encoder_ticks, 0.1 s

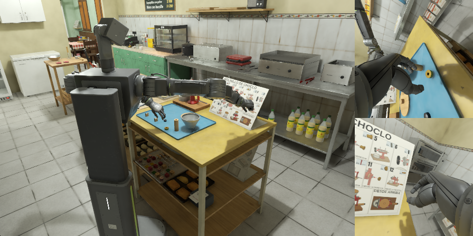R joints 77 88 -104 76 25 -35 116, 472 -719 160, 43 -16 -89, 28 -91 30, 4, tips 12 27 105, 13 52 105, 5 37 62, -8 34 55, -18 33 50. L joints 85 11 -115 96 91 -19 -43, 418 -141 99, 31 -22 -92, 45 89 -6, 42, tips 13 -12 104, 20 -66 106, 5 -66 105, -8 -34 55, -18 -33 50. Torso joints 848. Base. Camera -987 -550 765, 89 18 -42, 19 -98 -3
2924,3049,862,2913,2331,1653,3365,4,12,27,105,13,52,105,5,37,62,-8,34,55,-18,33,50,3018,2171,737,3135,3083,1830,1554,42,13,-12,104,20,-66,106,5,-66,105,-8,-34,55,-18,-33,50,848,0,0,2048

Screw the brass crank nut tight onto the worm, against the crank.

2922,3047,861,2913,2326,1654,3372,4,12,27,105,13,52,105,5,37,62,-8,34,56,-17,33,50,2986,2092,744,3052,3144,1786,1454,42,13,-12,105,20,-67,106,5,-67,105,-8,-34,55,-18,-33,49,850,0,0,2048
